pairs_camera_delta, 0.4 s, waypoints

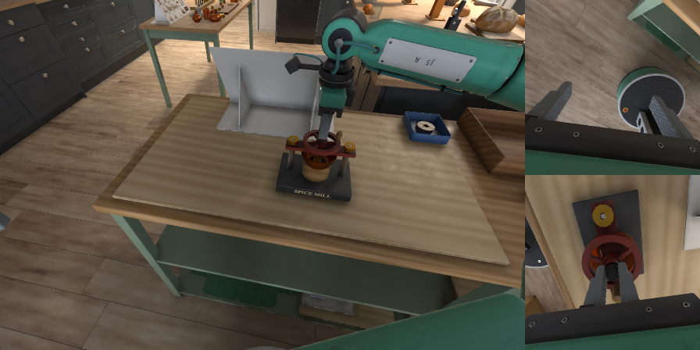R 147 -106 580, 0 69 72, 19 -71 68, 17. L -490 84 385, 0 69 72, 98 -15 15, 110. Base. Camera 527, 0 -69 -72

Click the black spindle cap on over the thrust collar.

R: position x=-1 y=+8 z=+9 grip=-17 | L: position x=+0 y=+0 z=+1 | base forward=+0 left=+0 turn_left=+0.0
